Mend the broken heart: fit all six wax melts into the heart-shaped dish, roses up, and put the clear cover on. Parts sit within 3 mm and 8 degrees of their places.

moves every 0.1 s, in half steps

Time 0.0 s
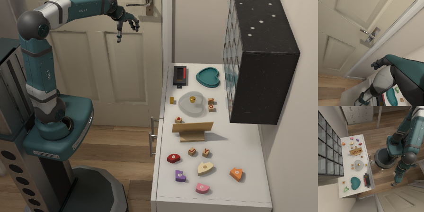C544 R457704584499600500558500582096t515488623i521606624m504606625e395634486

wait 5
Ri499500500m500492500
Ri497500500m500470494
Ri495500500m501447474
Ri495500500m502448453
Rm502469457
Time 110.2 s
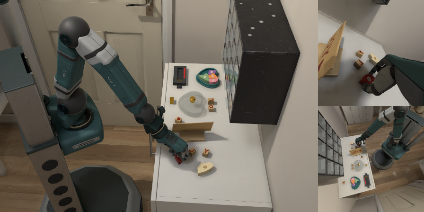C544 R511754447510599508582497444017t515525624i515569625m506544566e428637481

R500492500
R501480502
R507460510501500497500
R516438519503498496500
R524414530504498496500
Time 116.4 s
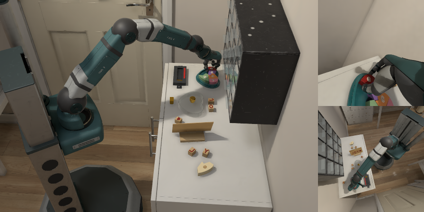C544 R558752578499599512594496535019t515523625i515569625m506545564e463662521

R501496497t500496500i500505500
R500490496t500490500i500511500m500499502
R498482487t500487500i500515500m500499506
R490476458501504497500i500511500m500500506
R483472421502510495500m500500506
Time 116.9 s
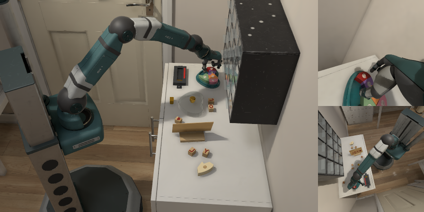C544 R557748572501599512594495532039t515510625i515584626m506544570e461659518

R477470395503514492500t500498500i500501500m500500505
R474474381501516493500
R475476374500518496500
R476474373501520497500
R476472373500522500500
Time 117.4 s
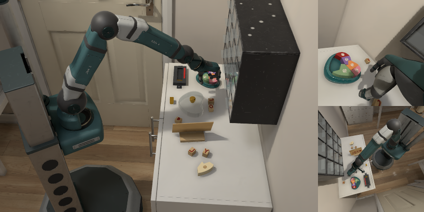C544 R550741541509599514598489516040t515509625i515585626m506543574e449646504

R478472372501524502500
R480472371500526504500
R480470371500526504500
R480468371500528504500
R479468369501528506500
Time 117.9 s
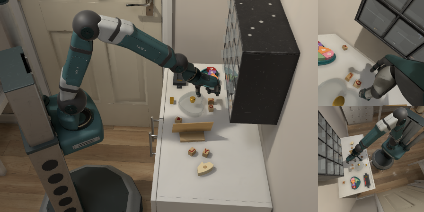C544 R544733508509599513599492492040t515509625i515585626m506543574e436639494

R479472369501530506500
R480474367503530505500
R480480367502532504500
R481488364502532504500
R481500364502532504500
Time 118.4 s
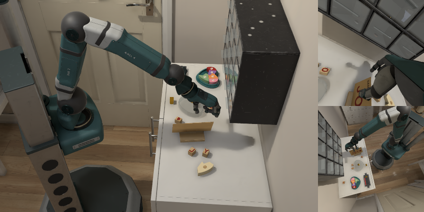C544 R539728475509599514593496464040t515509625i515585626m506543574e429636487

R482512366502532504500
R483530368504532503500
R485546373503530501500
R489560380503528501500
R489568389503524501500
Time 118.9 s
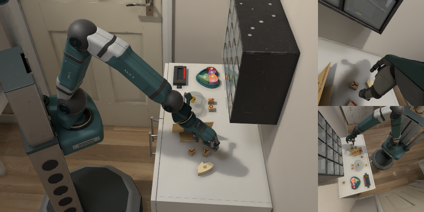C544 R536739444512598515580500440040t515509625i515585626m506543574e435639480

R490564413500518500500
R494552438500512500500
R495536464500508500500
R498522483
R497510495
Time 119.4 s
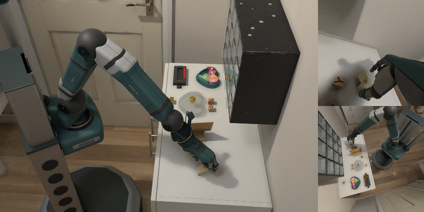C544 R535749433513598515575500434040t515509625i515585626m506543574e442643473

hold
hold
hold
hold
hold
R502500499
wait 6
